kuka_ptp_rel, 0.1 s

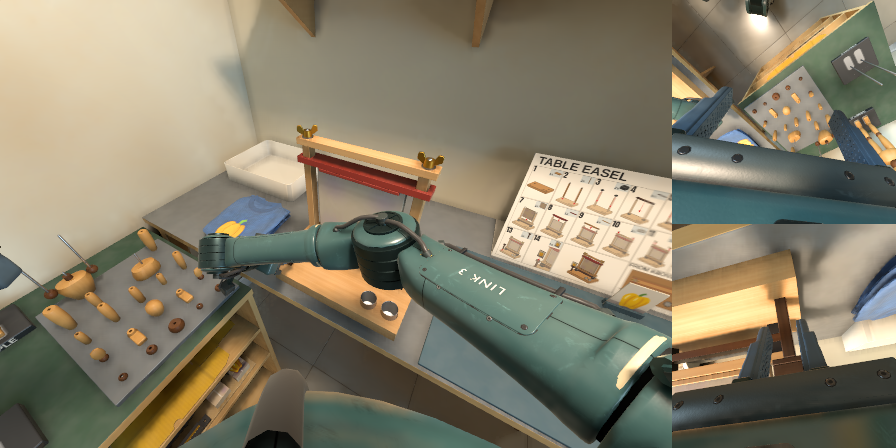R joints 74 -17 -104 50 -138 92 -64, 559 44 86, 54 -46 -71, 65 76 0, 28. L joints 126 73 -85 124 -57 115 -121, 290 300 401, 0 0 -100, 0 100 0, 110. Torso joints 393. Base. Camera 112 -14 569, 74 -13 -66, -17 -99 0

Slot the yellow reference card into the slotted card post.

R: PTP_REL {A1 0.33, A2 -0.08, A3 0.21, A4 0.59, A5 0.20, A6 0.63, A7 0.18}
